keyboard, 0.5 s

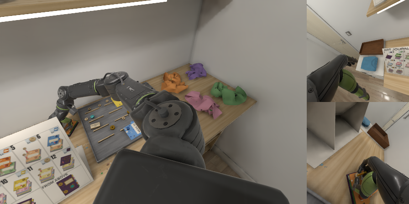R -456 602 388, 1 100 0, -76 1 -65, 4, tips 18 33 106, 19 60 108, 6 44 67, -10 41 60, -21 40 54. L -515 97 -174, 0 100 0, 97 0 -26, 96, tips 15 12 123, 21 -106 124, 4 -106 125, -13 -107 122, -28 -104 102. Base. Head -75 45. Camera 621, 0 70 71, 100 0 0

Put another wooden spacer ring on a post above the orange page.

R> f1 z5 thumb 0 -6 1 index 0 6 1
